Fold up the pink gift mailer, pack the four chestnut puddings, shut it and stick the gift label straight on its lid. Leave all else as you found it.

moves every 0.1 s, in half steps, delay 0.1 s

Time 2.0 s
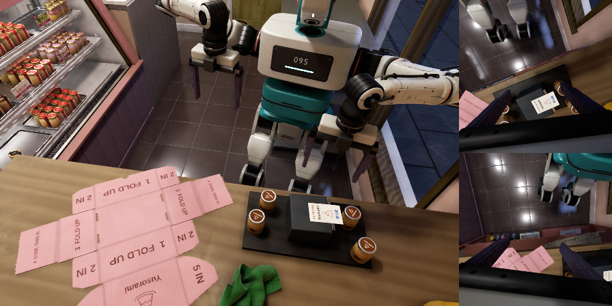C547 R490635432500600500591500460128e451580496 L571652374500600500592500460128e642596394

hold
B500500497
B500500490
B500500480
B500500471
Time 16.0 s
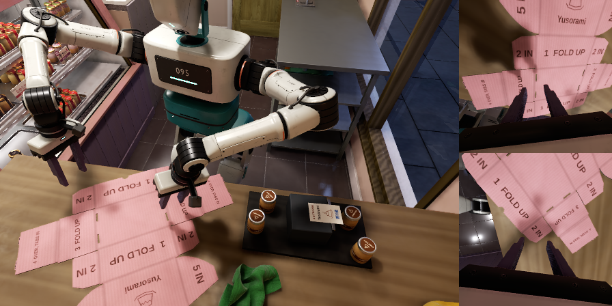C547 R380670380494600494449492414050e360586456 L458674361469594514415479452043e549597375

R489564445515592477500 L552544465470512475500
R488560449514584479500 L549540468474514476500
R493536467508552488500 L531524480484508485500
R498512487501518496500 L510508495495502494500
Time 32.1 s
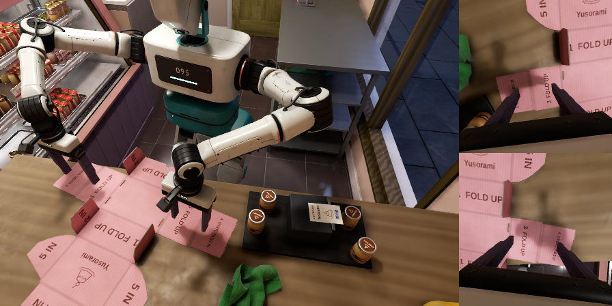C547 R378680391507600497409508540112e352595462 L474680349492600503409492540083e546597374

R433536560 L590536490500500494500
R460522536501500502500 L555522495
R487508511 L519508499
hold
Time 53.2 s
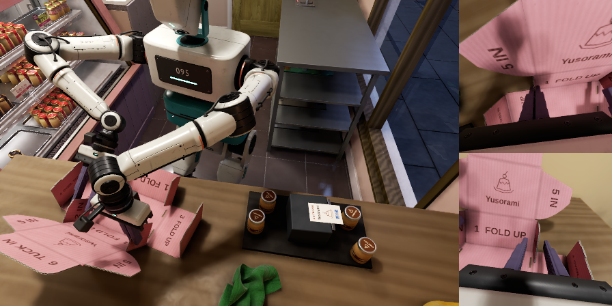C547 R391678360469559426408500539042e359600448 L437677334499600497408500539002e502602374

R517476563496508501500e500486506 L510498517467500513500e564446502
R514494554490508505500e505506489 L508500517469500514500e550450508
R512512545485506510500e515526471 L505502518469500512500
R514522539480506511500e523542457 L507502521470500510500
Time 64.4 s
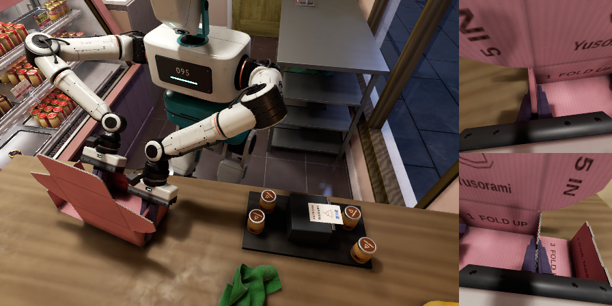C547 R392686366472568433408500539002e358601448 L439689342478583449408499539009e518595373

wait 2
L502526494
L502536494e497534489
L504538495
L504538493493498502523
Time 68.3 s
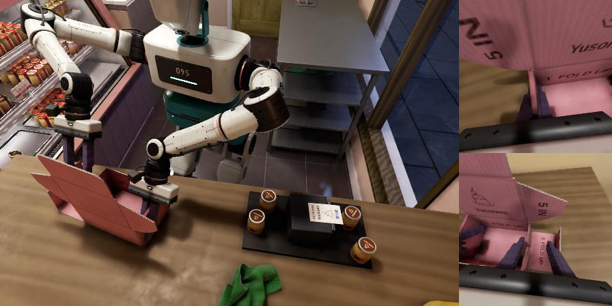C547 R387662376493585447408515537069e352588469 L439687341477581445408500539008e520596372

R422494505496496449524
R431516501493496452500
R452548494489498457500 L501500498503500505500
R475578487487498465500 L502500499505498512500
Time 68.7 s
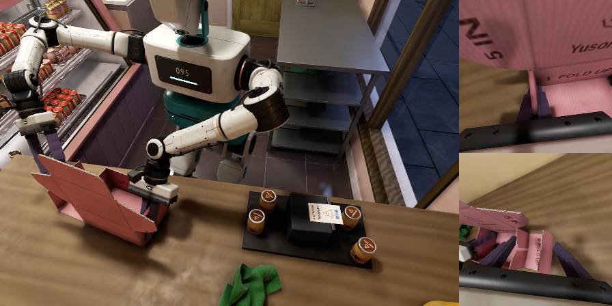C547 R371662377525579444420550533100e342603488 L439687341477581446408500539008e520596372

R494594486491500481500 L504500499508498517500
R512592487496500493500e498528485 L504500499506500514500
R543558481 L502500499504500509500
R561518476499500502528
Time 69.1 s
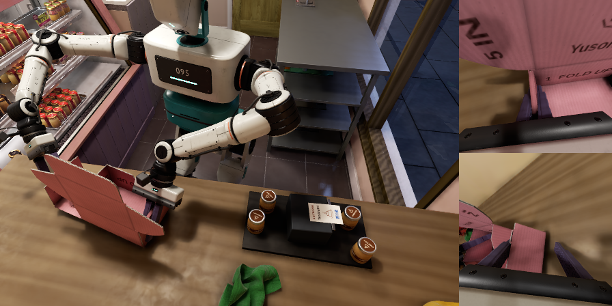C547 R371681374536572440427562530100e340614488 L440687341469580449408489538008e526598371

R554480480 L499500502499500498500e493492502
R535454485 L499500502498500491500e478488504
R531446488 L498500501497500489500
R537448486 L498500499496502491500
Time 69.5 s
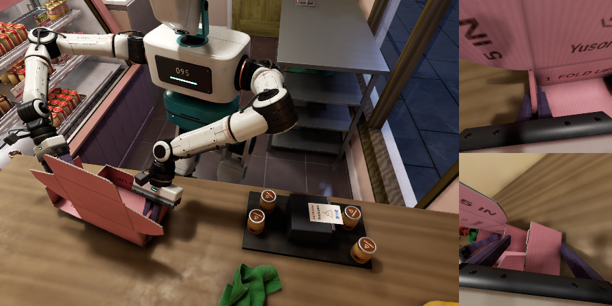C547 R381676369535572440427561530128e341611482 L439687341472581448408492537008e525597372

R544450484 L495500503496502493500
R545454482499500498500 L495500503496500493500
R544460484497500495500 L495500503
R542466483496500491500 L498500501
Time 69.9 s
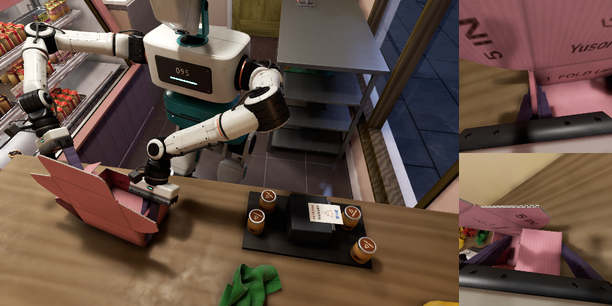C547 R390665366535572440427561530128e343605478 L439687341477581445407500538008e520596372

R545470482492500483500 L498500501500500500500
R542476483492500479460 L498500501
R519496493494498486460
R491518504497498495460
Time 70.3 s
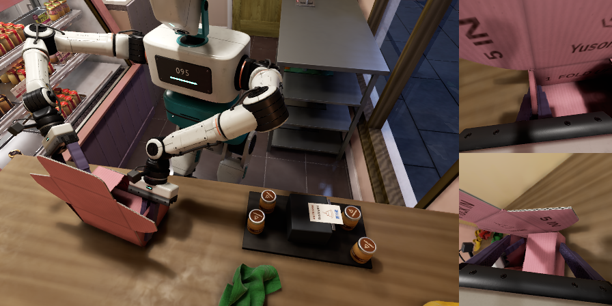C547 R398659363543564437435570527127e344605475 L439687341477581445408500538008e519596372

R479526508500500500460
R479524508500500500468e498504508
R486518504e498502506
Re499502502
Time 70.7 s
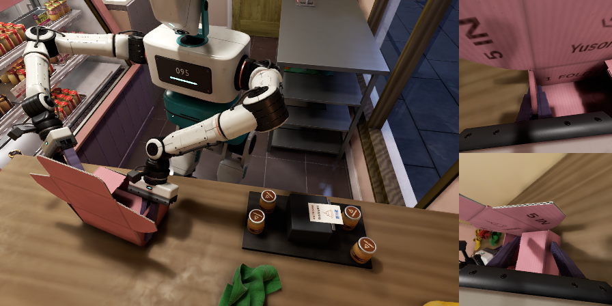C547 R394665364544564437435571527071e343608477 L439687341477581445407500538008e519596372

R500500500
hold
hold
hold
R511508497511500528500
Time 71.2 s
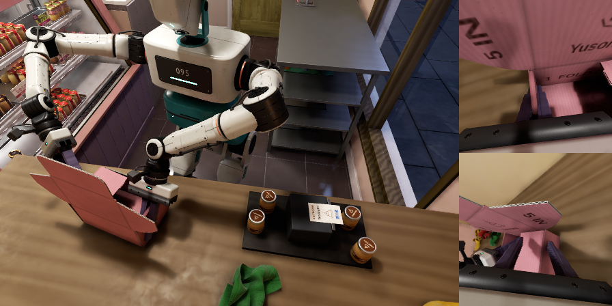C547 R394665364544564437435571527064e343608477 L439687341477581445407500538008e519596372

R521514493524500555500
R517516492527500564500
R506520495527502566500
R501518496525502565500
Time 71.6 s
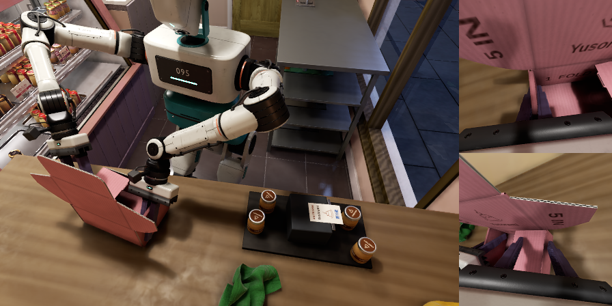C547 R397668363516585449414537535064e352592464 L439687341477581445408500538008e519596372

R503516497522500560486
R499518498505502541500e556482450
R492522498486502521500e506510485
R488524499478500510500e480522503
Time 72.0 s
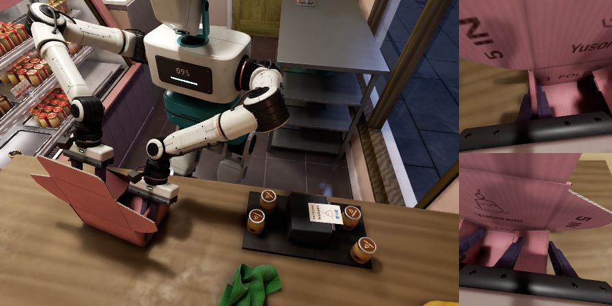C547 R397672362482588457408500539056e370581448 L439687341477581445407500538008e519596372

R492526500479498508482e475532501
R487532496486498504500e471542498
R487546494494498498490e473552494
R477550491e479546494
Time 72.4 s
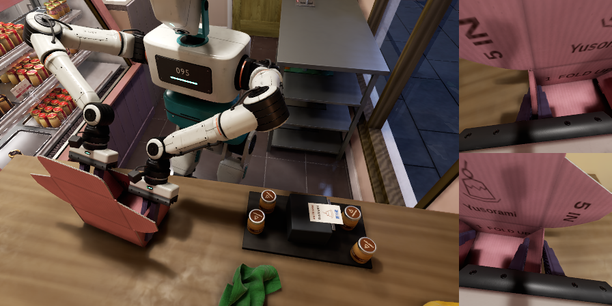C547 R394677362477581445407499538025e365587448 L439687341478581445407500538008e519596372

R476552495502502501490e488536492
R480538498
L501500502
R499510502502502501500 L508500502500504500500
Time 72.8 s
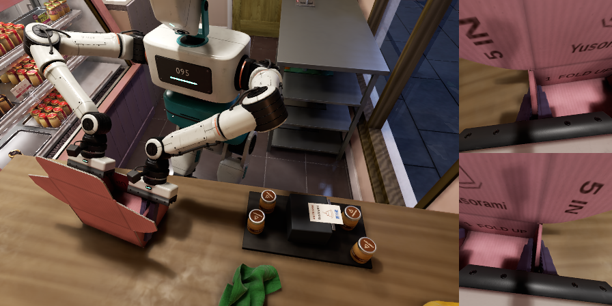C547 R391684361478581445407500538014e362594448 L439687341478581445407500537008e519596372

hold
hold
hold
R500500500500500500500 L500500500500500500500
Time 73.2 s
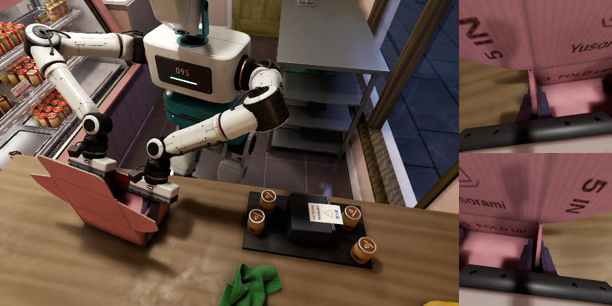C547 R392685361478581445407501538014e362594447 L439687341478581445407500538008e519596372

hold
hold
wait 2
R505500504500502500500 L508500500500502500500
R512500508501504502500 L516500502500504500500
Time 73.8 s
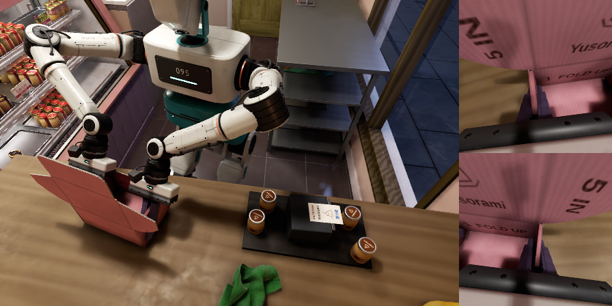C547 R392685361478581445407501538014e362595447 L439687341478581445407500538008e519596372

R518500511501504502500 L522498504501504498500
R519504512500504500500 L521500506501504498500
R512522508500504500500 L515500504500504500500
R503540503
